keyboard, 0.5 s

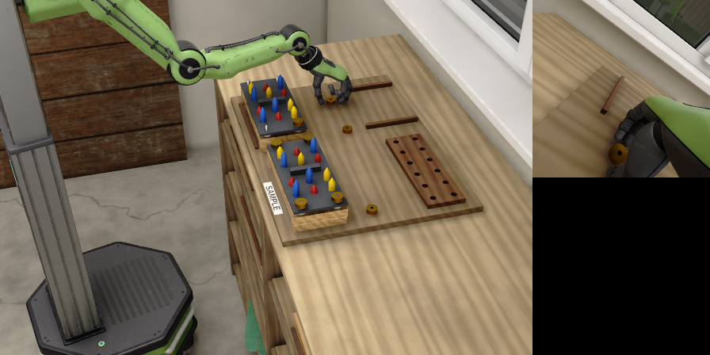R 138 1027 1705, -1 100 0, 98 1 18, 36, tips 14 21 124, 23 72 125, 6 72 125, -10 40 66. Base. Camera 1060, -2 60 80, 100 4 0

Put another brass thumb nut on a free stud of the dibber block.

> x14 thumb 1 8 0 index 0 -6 0 middle 0 -7 0
